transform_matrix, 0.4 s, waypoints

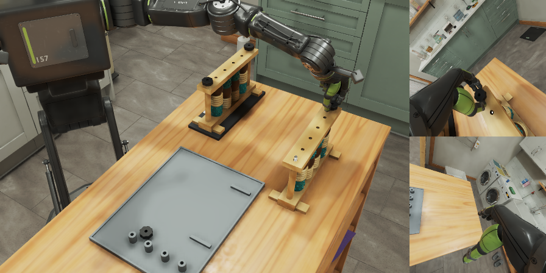R 580 -179 341, 0 0 -100, 100 0 0, 96, tips 15 -12 123, 21 106 124, 4 106 125, -13 107 122, -28 104 102. L 486 682 182, 0 0 -100, 45 -89 0, 30, tips 15 -24 124, 23 -69 125, 6 -70 125, -10 -40 66, -21 -39 59. Base. Camera 1302 27 938, -71 24 -66, 34 94 -2
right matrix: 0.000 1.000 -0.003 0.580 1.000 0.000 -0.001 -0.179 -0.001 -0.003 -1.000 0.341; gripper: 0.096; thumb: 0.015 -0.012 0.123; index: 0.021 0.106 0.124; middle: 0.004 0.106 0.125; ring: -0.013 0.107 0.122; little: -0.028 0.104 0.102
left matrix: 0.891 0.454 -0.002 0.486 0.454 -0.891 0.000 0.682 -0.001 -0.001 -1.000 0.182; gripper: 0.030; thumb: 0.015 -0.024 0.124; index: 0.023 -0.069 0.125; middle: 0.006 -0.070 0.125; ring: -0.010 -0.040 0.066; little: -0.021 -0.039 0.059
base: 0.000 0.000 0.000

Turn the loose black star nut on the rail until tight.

right matrix: 0.000 1.000 -0.004 0.580 1.000 0.000 -0.001 -0.179 -0.001 -0.004 -1.000 0.341
left matrix: 0.902 0.431 -0.003 0.486 0.431 -0.902 -0.001 0.682 -0.003 -0.001 -1.000 0.182; gripper: 0.027; thumb: 0.015 -0.026 0.125; index: 0.024 -0.066 0.126; middle: 0.007 -0.068 0.125
